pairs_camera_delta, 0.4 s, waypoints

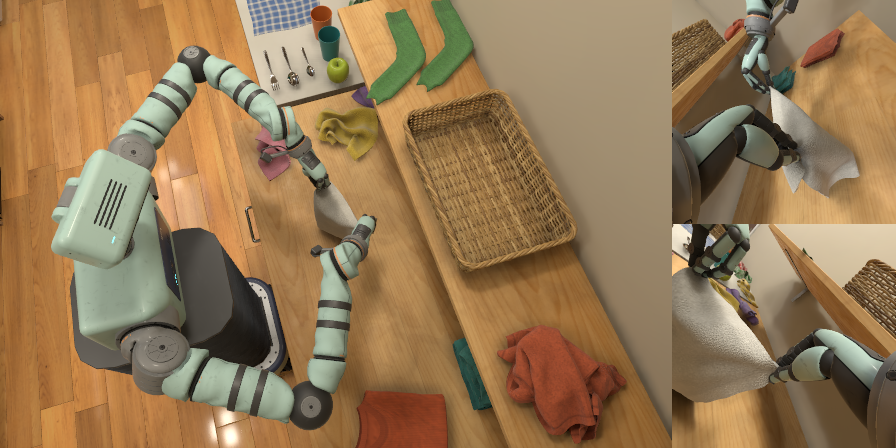R 82 16 1202, 25 12 96, 43 -90 0, 0, tips 13 31 106, 18 43 106, 6 44 107. L -43 -99 1268, 13 46 88, -75 -54 39, 0, tips 13 -27 105, 18 -40 105, 4 -39 105. Base. Camera 2130, -4 -38 -93

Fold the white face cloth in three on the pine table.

R: position x=+14 y=+8 z=-35 rotation rx=-3.7 ry=+4.7 rz=+12.2 thumb thumb_x=+3 thumb_y=+34 thumb_z=-14 index index_x=-3 index_y=-20 index_z=-9 middle middle_x=-2 middle_y=-12 middle_z=-7 | L: position x=+37 y=-11 z=-21 rotation rx=-0.6 ry=-1.9 rz=-6.7 grip=-1 thumb thumb_x=+2 thumb_y=-28 thumb_z=-13 index index_x=-3 index_y=+18 index_z=-9 middle middle_x=+0 middle_y=+9 middle_z=-5 | base forward=+0 left=+0 turn_left=+0.0
